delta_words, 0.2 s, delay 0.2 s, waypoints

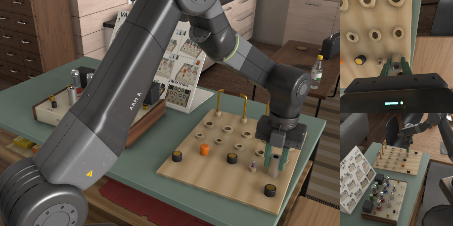R 273 566 736, -1 100 -1, 89 0 -45, 27. Base. Camera 610, 0 49 87, 100 -1 0

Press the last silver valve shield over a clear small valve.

R left 2 up 15 away 1 tipright 1 close 27 B500500500
